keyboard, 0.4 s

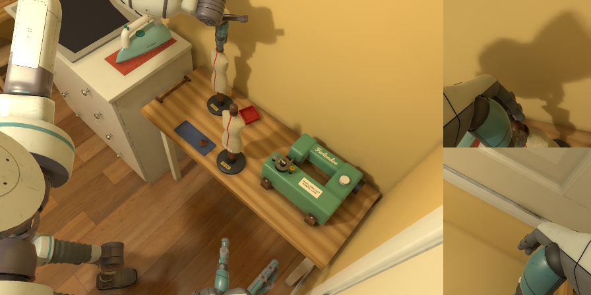R 75 908 218, 41 -12 91, 91 -1 -41, 119, tips 21 -14 152, 30 130 154, 6 130 155. L -2 806 949, 0 100 0, -6 0 -100, 17, tips 22 -38 153, 34 -73 154, 9 -77 154. Base. Camera 1930, 0 85 53, 100 0 0

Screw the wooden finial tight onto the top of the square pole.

L> a1 f2 s2 e39 x15
